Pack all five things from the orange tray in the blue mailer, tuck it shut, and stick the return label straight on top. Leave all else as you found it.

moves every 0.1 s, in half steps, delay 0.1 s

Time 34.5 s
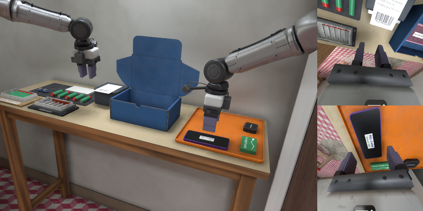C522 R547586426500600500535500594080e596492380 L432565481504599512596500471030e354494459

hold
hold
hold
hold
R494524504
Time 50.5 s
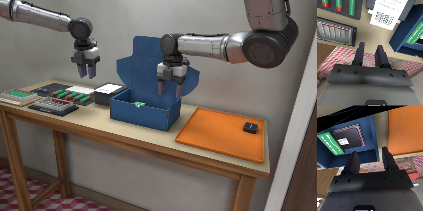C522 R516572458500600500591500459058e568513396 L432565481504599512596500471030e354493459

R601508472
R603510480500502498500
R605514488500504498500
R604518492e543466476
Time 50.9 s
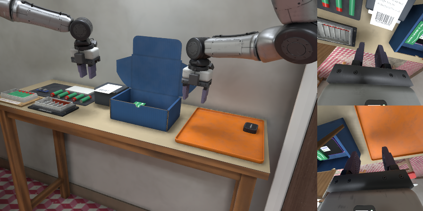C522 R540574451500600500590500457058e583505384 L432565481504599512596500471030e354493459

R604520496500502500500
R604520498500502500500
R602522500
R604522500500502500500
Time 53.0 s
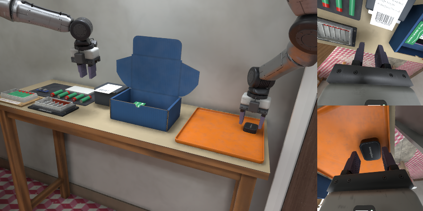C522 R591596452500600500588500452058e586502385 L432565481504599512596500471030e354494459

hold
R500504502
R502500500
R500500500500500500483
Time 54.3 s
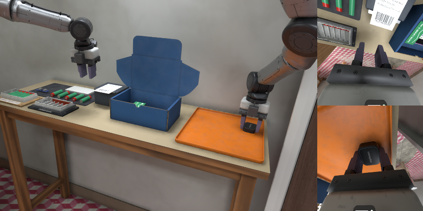C522 R590599451500600500588500452044e585503386 L432565481504599512596500471030e354494459

R474440501
R444450498500498500500
R414460498500496500500
R398468498498494500500
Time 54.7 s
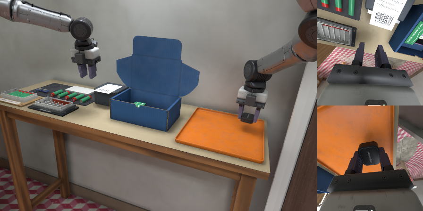C522 R584589452500600501588500453044e590499382 L433565481504599512596500471030e354493459

R392470500
R390472499500496502500
R390472499
R390472499500498500500e477520517
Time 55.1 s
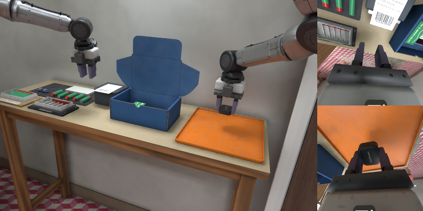C522 R562582451500600500590500456043e587502381 L432565481504599512596500471030e354493459

R390472503500498500500
R392474508500498500500
R391480514500496500500
R391486524
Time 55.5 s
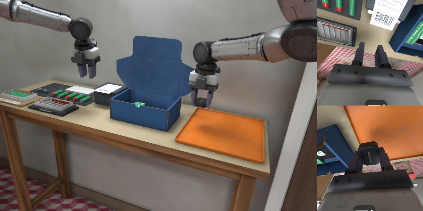C522 R535575452500600500590500457043e578509388 L432565481504599512596500471030e354494459

R394492536500496500500
R398500544e429524563
R400504548500496502500e425518567
R402504548500494502500
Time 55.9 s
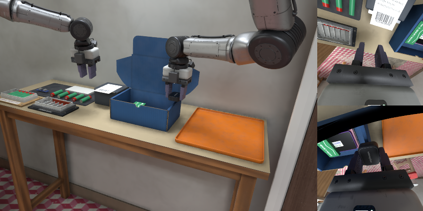C522 R516574459500600500591500459043e567513397 L432564481504599512596500471030e354494459

R418502543
R439502531500496500500
R469502515
hold
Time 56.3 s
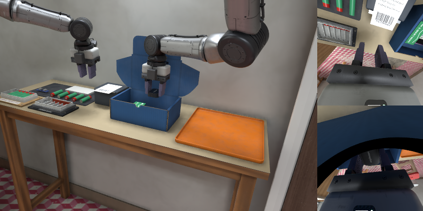C522 R498575468500600500593500462043e552516408 L432565481504599512596500471030e354493459

R502500500
hold
hold
hold
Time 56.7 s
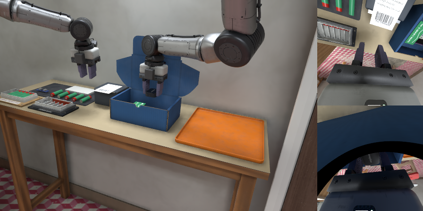C522 R497575468500600500593500463043e551516409 L432565481504599512596500471030e354493459

R500520500
R500542500
R498560498
R500566498
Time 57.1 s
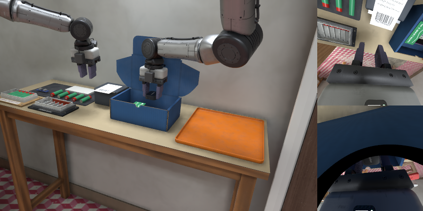C522 R497579468500600500593500463043e550516408 L432565481504599512596500471030e354493459

R502556500
R500540500
R500528500
R500522500500500500514e494500506
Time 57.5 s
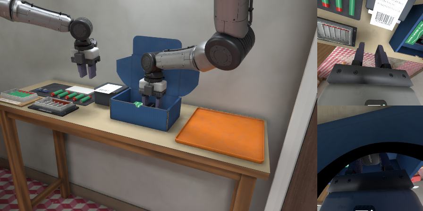C522 R497591468500600500593500463043e545518408 L432565481504599512596500471030e354493459

R500512500
hold
hold
hold
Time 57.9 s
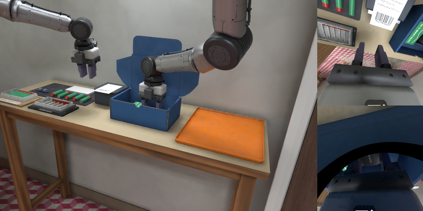C522 R497594468500600500593500463051e544518408 L432565481504599512596500471030e354494459

hold
hold
hold
R500472500 L511478514500514500500
R500442500500500500473 L525458527502530500500
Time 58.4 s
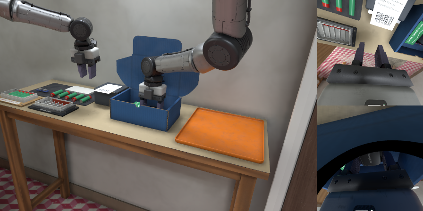C522 R496592468500600500593500463057e545518408 L433563482504599512595500468030e355493460

R504414502502498500500 L536450538504546498500
R510400496502494498500 L539456536502556496500
R523398485502484498500e560476500 L537464530502560496500
R537400480502474498500 L535472527504562496500
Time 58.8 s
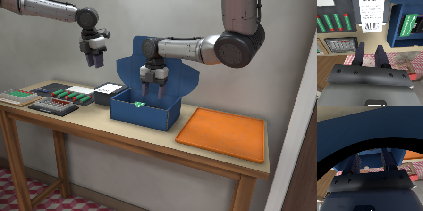C522 R499572467500600502595500468045e555515408 L441553489511599511575499434030e358489468

R549404474504464498500 L537476526504564496500e517478535
R551410472506456500500 L535478523502564496500
R553418476508448500500 L533478525502564494500
R555430484508442500500 L533480525502562494500
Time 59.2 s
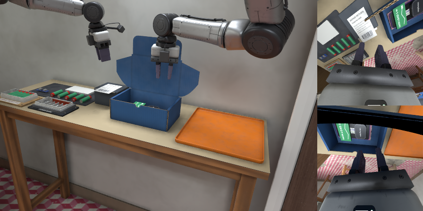C522 R509552462499600507600501499030e572506405 L448548495518598506537499407030e362485475

R550448496508440502500 L533480523502562494500
R546464504508438504500 L535480523500562494500
R542474508510438504500 L533480523500564494500
R542478512510440504500 L531482521500562494500
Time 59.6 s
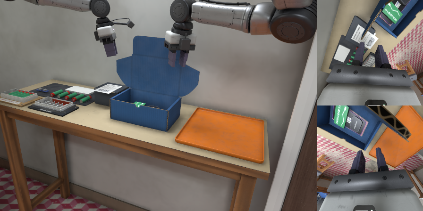C522 R518544461494599511592502538030e582498404 L455545499523597498497499400030e366483479

R543484516508440504500 L527486517500550496500
R545488522508438506500 L519490513500538498500
R549496528508438506500 L510494506500522498500
R551502534508440506500 L504498502
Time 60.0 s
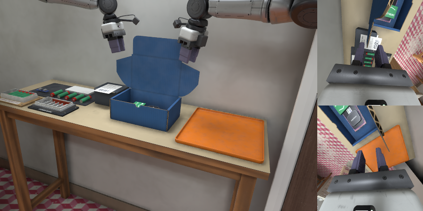C522 R529541466483598512562501579030e593487401 L460542503524597490463500407030e372481484

R545506532506450506500
R535506527504464506500e512478508
R517504515502480504500 L498500500
R506500506
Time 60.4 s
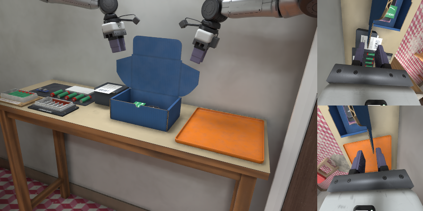C522 R536542472476597510539500592030e595483402 L460542503524597490463500407030e372481484

hold
hold
hold
R496518502 L504518500
R492536506 L508536500
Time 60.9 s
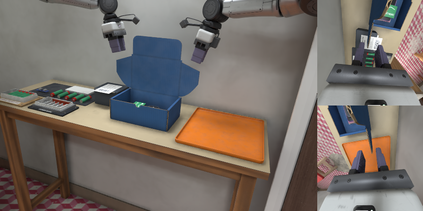C522 R537542472475596510538500593030e595483403 L460542503524597490463500407030e372482484

R488546505 L512546496
R488546505500500498470 L512544496500500500470
R490542504 L510542496
R492534504 L508536496
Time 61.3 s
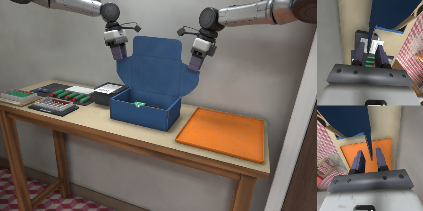C522 R535551473476597509538500593030e592487404 L462550502524597490463500407030e375485484

R496520502 L506522496
hold
hold
R500500500
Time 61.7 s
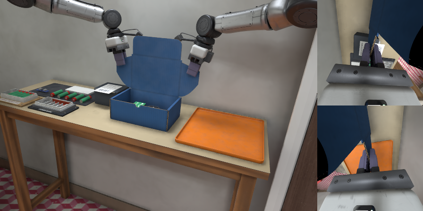C522 R533555474476597510538500593003e590489405 L463556502524597490463500407003e377488483

hold
hold
R498500496500512500500 L498500496500488500500
R496500490500528502500 L496500490500472500500
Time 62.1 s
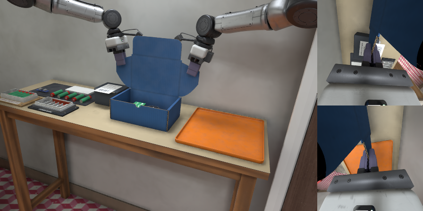C522 R533555473477597510540500591003e590489404 L463556502524597491466500406002e377488482

R493500486500540502500 L495500484500460500500
R489500484500548500500 L495500482500454500500e485506485
R487500483500556500500 L497500480498446500500
R483500483500562502500 L501500478498438500500
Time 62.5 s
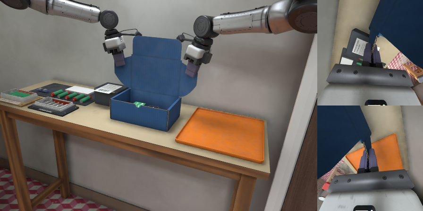C522 R531555471481597517565500576003e590492401 L462555498526597499493501400002e374489480

R481502485500566502500 L505500474498432502500
R477500487500570500500 L507500474498428502500
R474500489500572500500 L509500474498428502500
R472502491502572500500 L513502475500428500500
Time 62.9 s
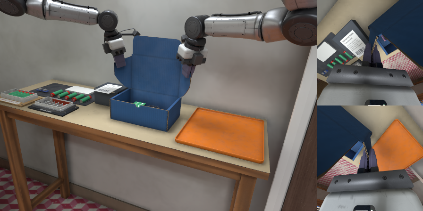C522 R527555467491597524593500536003e586499396 L464555493524596511543500410002e373495474

R472504493506568500500 L515504475504432498500
R472506491512564498500e457540486 L513506473508436494500
R473508487518558497500e457540480 L511508470514442491500
R473512485522552497500e457540472 L509512470517448487500
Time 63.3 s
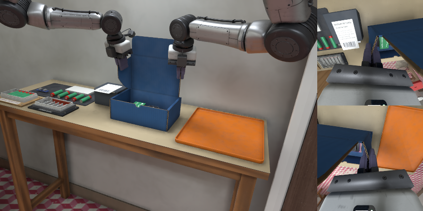C522 R520556465508594533598498482003e574510392 L467556487517594529583502445002e378507464

R477514485526542497500 L505514472521458485500
R479518483530532495500 L501516474523468485500
R485520481530520493500 L497520476527480485500
R489524478530508489500 L493522478529492485500
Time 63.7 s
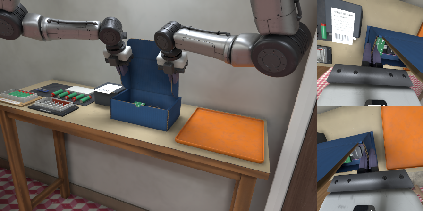C522 R516559462520586546591501459003e568516386 L467559482518586548594499466002e378513455

R493526478533500487500 L491524478531498487500e480510463
R493528478533500487500 L491526480531500487500
R495528480533500487500 L491528482531500487500
R495528482531500487500e485508471 L491528484531500487500
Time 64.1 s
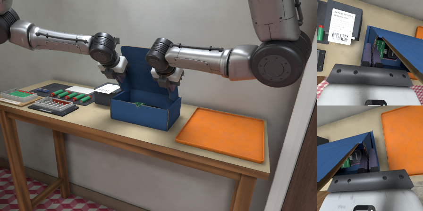C522 R514565457529568568591503459003e564520375 L466565477526567569594497467002e374516444

R495528484529500487500e485508479 L493528486528500489500
R496528488528500489500e483510481 L495526488526500489500
R496526490526500491500e481510485 L494524490524500489500
R496522490522500491500e482508491 L496522492520500491500
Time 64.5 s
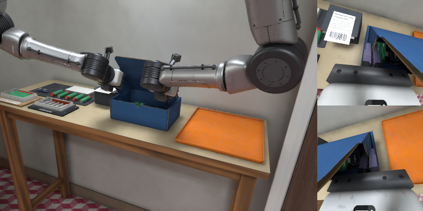C522 R513570454533549580591504460003e560522371 L465571474531549581594497466002e374519436

R498520494518500493500 L496520496516500493500
R500516496514500495500 L498516496514500495520
R500510498508500496500
hold
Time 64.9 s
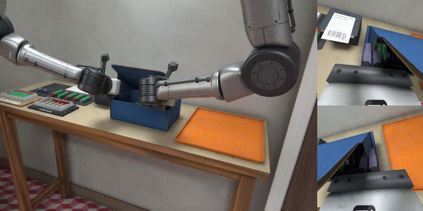C522 R513574453535539585592504460003e558523371 L464574473533539586594497465002e375520434

hold
hold
hold
hold
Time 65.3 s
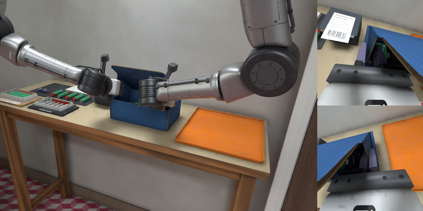C522 R512574453535539585592504460003e557523371 L464574473533539586594496465022e375520434

hold
L489490476
L480476449500500500508
L477464427502506508500
L483454421505512520500e469488481
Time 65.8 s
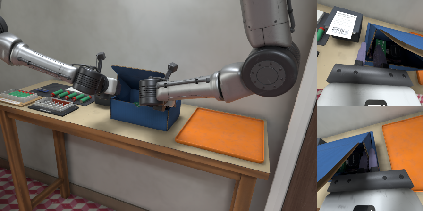C522 R513574453535539585592504460003e557523371 L461570466533540585594497465023e372519431

L493448426509520534500
L505446434512528545500
L510448442512532551500
L510450448514532553500
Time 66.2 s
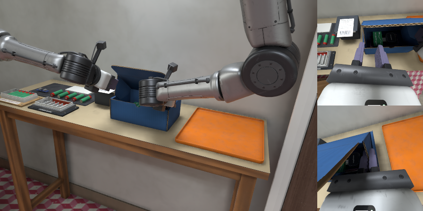C522 R513574453535539585592504460003e557523371 L461558449536545582581529448030e366517428

L514456461514532553500e510504510
L519464473514532553500e519506519
L524470489512532553500
L526476499512532553500
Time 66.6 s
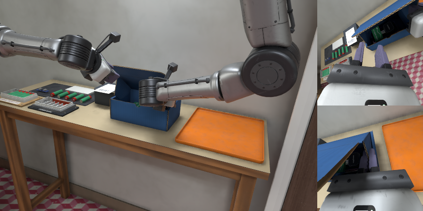C522 R513574453535539585592504460003e557523371 L464550443536551578549560437030e369518430

L528478505514534553500
L528478505514534555500
L528480505512532555500e547512536
L528480507512532551500
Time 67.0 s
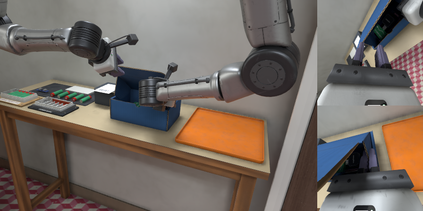C522 R513574453535539585592504460003e557523371 L470545444534557575511576436030e375520434

L524484507510526542500
L518488503509520532500
L510492500503512518500
hold
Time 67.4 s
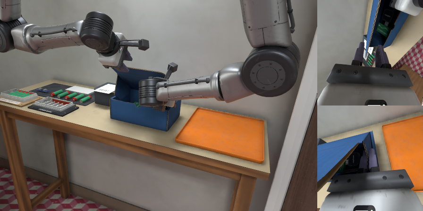C522 R513574453535539585592504460003e557523371 L474542445530561573478579443030e384522441

hold
hold
hold
L504512510504498498500
L509524522506498498500
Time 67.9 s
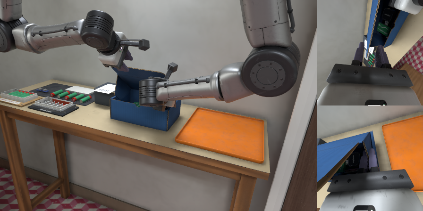C522 R513574453535539585592504460003e557523371 L474543446530561573477579443030e385521441

L513528531
R500500500500502500520 L513526533500500498470
L513524533
L511522528500500500500
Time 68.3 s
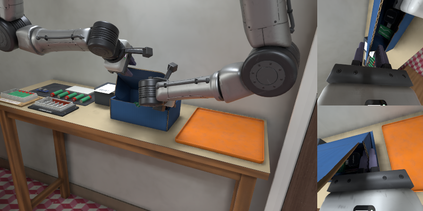C522 R513574453536539585591504460003e557523371 L477548452530560575478580445030e385521443

hold
L502504504
hold
hold
